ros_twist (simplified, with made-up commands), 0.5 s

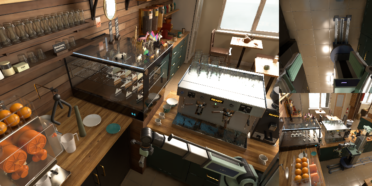R 635 276 205, 1 0 -100, 0 -100 0, 96. Base. Camera 341 914 1204, 38 -73 -56, -89 -46 0

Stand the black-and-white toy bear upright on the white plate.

twist: {linear: {x: 0.000, y: 0.000, z: 0.097}, angular: {x: 0.00, y: 0.00, z: 0.00}}
gripper: {position: 0.096}
cmd_vel: {linear: {x: 0.000, y: 0.000}, angular: {z: 0.000}}
